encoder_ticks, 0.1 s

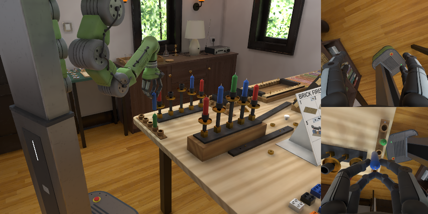R joints -7 -34 60 91 109 161 -52, 379 -161 180, 0 1 -100, -98 21 0, 15, tips 19 -14 146, 18 17 146, -18 6 146, -18 -4 146. L joints 80 -12 4 122 62 -150 116, 128 464 99, 0 0 -100, 70 -71 0, 126, tips 18 74 147, 18 -74 147, -18 -74 147, -18 74 147. Torso joints 772. Base. Camera -508 -865 599, 74 54 -40, 59 -81 -2
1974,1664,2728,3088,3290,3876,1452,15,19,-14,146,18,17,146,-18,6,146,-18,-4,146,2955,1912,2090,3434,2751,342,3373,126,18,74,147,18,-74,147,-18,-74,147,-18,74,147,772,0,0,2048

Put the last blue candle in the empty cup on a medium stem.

2010,1672,2949,2867,3234,3931,1374,0,19,5,137,18,-11,132,-18,-20,129,-18,24,128,2955,1912,2090,3433,2751,341,3373,126,18,74,147,18,-74,147,-18,-74,147,-18,74,147,772,0,0,2048
